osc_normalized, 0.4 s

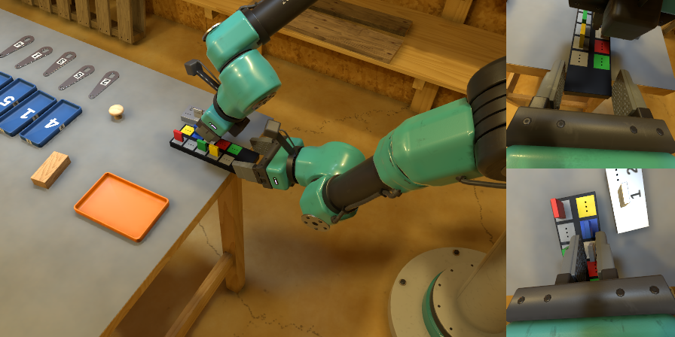R 812 -51 865, 47 -25 -85, -47 -88 0, 16. L 729 11 849, 83 -44 -34, -47 -88 0, 60. Camera 711 621 1545, 1 -64 -77, -100 -1 0

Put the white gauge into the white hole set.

[0.000, -0.001, 0.040, 0.000, 0.000, 0.000, 0.66, 0.000, 0.000, 0.000, 0.000, 0.000, 0.000, -0.02]
